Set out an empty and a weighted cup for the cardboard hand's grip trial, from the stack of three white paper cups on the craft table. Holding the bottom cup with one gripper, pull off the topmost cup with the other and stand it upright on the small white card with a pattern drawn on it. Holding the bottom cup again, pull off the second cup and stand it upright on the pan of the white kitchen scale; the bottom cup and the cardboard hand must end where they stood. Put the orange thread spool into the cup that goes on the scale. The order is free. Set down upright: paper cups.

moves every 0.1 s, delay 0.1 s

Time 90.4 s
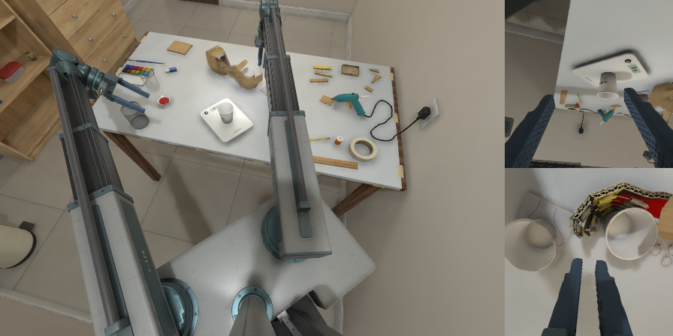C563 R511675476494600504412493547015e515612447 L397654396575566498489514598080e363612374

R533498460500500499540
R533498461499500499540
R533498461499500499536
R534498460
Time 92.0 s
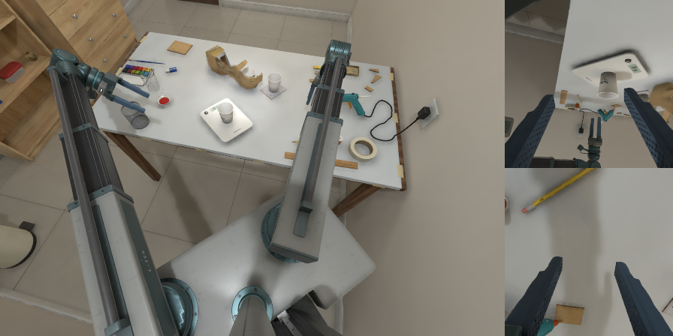C563 R568675410498600501412498547060e561612385 L397653396575566498489514598080e363612374

R533499461499500499500
R533499461499500499500
R529499465
R524499471500500499500
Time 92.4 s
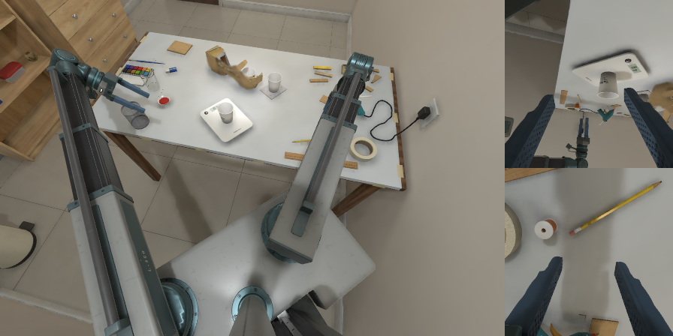C563 R582674394499600501412499547060e571612370 L397653396575566498489514598080e363612374

R518499478
R513499484499500499500
R507499491
R502499496
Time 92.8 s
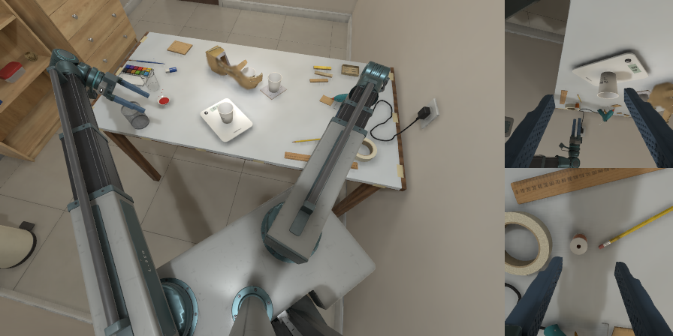C563 R590674384500600500412500547060e577612362 L397653396575566498489514598080e363612375

hold
hold
hold
R500504499e500505500 L500503498e499505499
R500512499e500513500 L500511498e499513500
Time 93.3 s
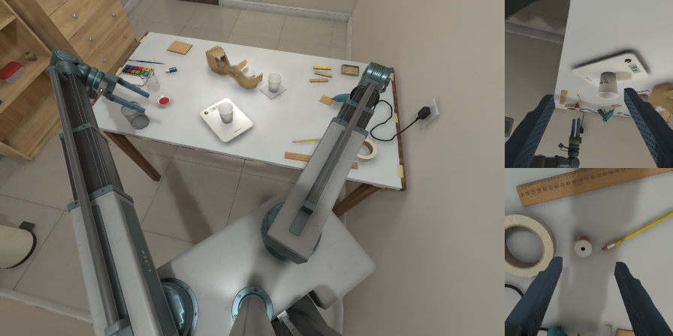C563 R591674383500600500412500547060e577612361 L397653396575566498489514598080e363612374

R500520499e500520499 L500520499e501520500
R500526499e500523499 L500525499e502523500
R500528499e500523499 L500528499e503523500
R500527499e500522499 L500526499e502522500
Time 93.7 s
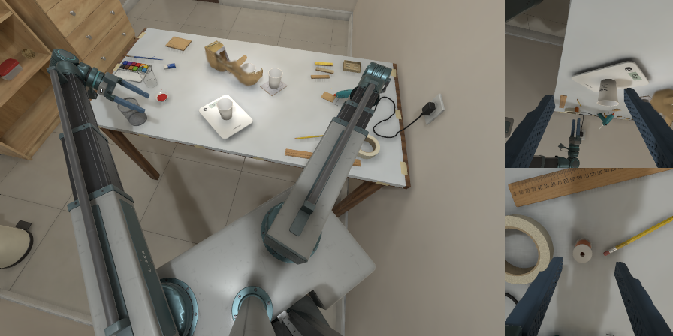C563 R591674383500600500412500547060e577612361 L397654396574567498489514598080e363612374

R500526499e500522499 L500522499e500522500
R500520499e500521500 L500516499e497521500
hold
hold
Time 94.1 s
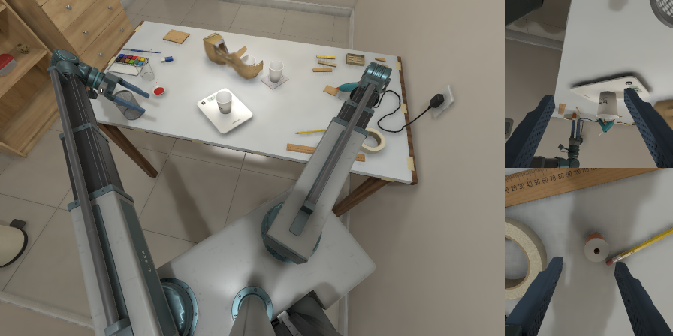C563 R591674383500600500412500547060e577612361 L397654396575566498489514598080e363612374

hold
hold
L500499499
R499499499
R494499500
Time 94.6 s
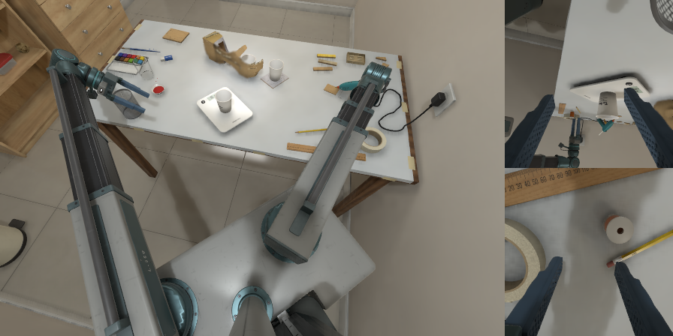C563 R591674383500600500412500547060e577612361 L397653396575566498489514598080e363612374

R487499501
R480499498
R478499492
R482499486
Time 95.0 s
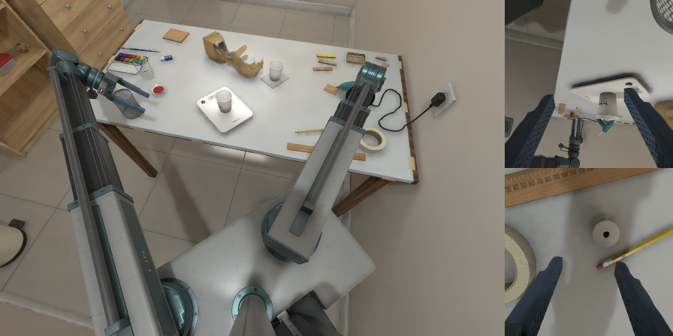C563 R586675383500600500412500547060e573612361 L397653396575566498489514598080e363612374

R487499484
R492499486
R495499489
R498499494
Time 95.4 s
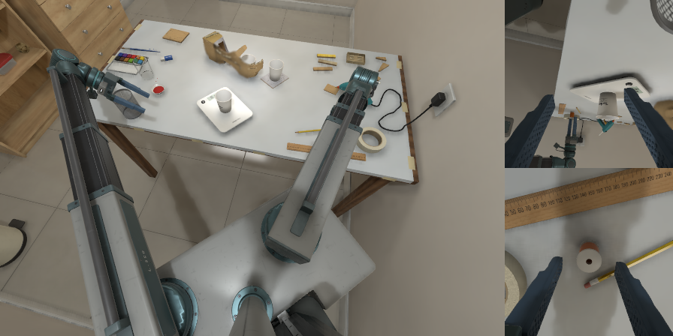C563 R580674378500600500412500547060e567612355 L397653396575566498489514598080e363612375

R499499497
hold
hold
R500499499500500500464
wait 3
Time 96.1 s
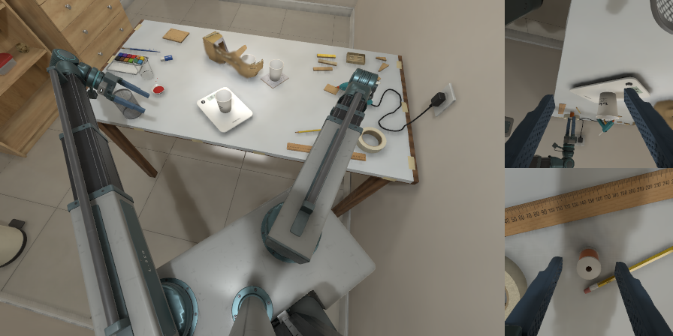C563 R579674376500600500412500547060e567612354 L397653396575566498489514598080e363612374

hold
hold
hold
hold
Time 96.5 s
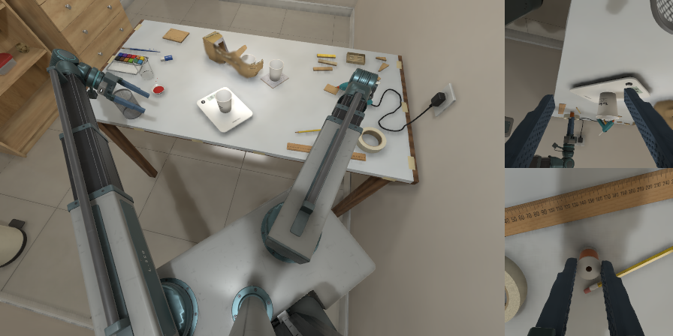C563 R579674376500600500412500547027e567612354 L397653396575566498489514598080e363612374

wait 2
R500497499 L500497499
R500492499e500494499 L500492499e499494500
R500485499e500487499 L500484499e499487500
R500478499e500481499 L500477499e498481500
R500472499e500478499 L500472498e497478500
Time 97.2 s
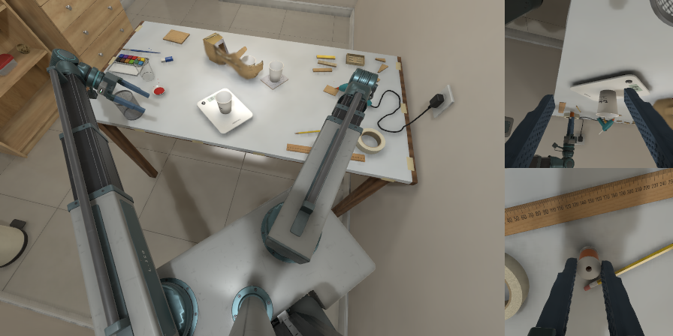C563 R579674376500600500412500547027e567612354 L397653396575566498490514598080e363612374

R500469499e500477499 L500469498e497477500
R500469499e500477499 L500470499e497477500
R500469499e499478499 L499472499e498478500
R500469499e499478499 L500473499e499478500
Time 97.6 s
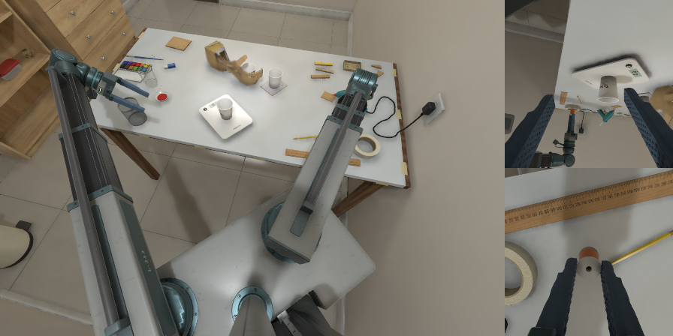C563 R579674376500600500412500547027e567612354 L397652396576565498490515598080e362612374

R500470499e499478499 L500473499e500478500
R500470499e500477499 L500473499e500477500
R500470499e500478499 L500473499e499478500
R500472499e500478499 L500475499e500478500
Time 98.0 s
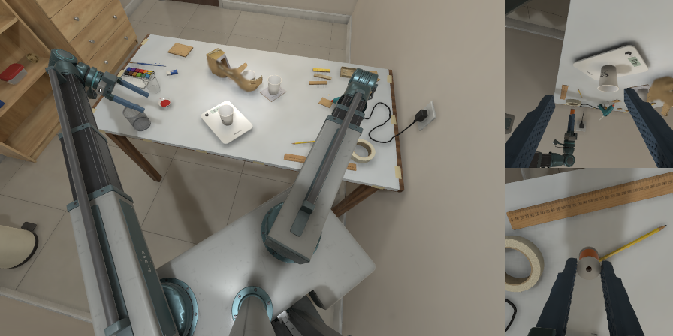C563 R579674376500600500412500547027e567612354 L397653396576565498490515598080e362612374

R500477499e500479499 L500480499e502479500
R500486499e499487499 L500488499e502487499
hold
hold
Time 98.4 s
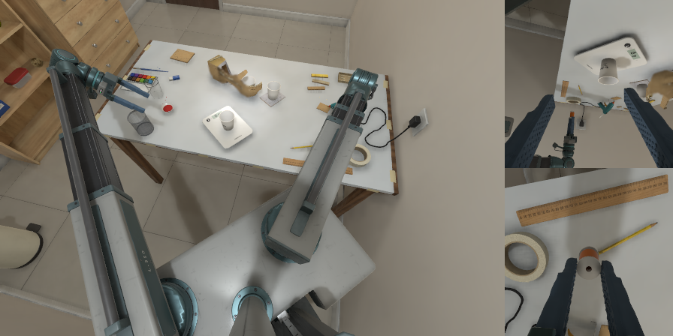C563 R579674376500600500412500547027e567612354 L397653396575566498489514598080e363612375

hold
hold
R489499502
R476499506
